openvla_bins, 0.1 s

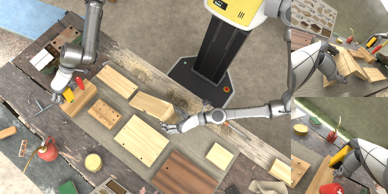R -362 -10 1182, -2 40 92, -64 70 -32, 61, tips 12 12 134, 25 89 136, 7 90 135, -11 44 71. L 109 93 1234, -73 -30 61, 59 -73 34, 83, tips 10 0 134, 25 -99 136, 7 -100 135, -11 -101 131. Base. Camera 2055, 2 -40 -92

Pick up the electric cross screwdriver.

129 128 129 128 128 128 151 128 128 128 128 128 128 128 128 128 128 128 128 128 128 128 128 128 128 170 128 128 128 128 128 128 128 128 128 128 128 128 128 128 128
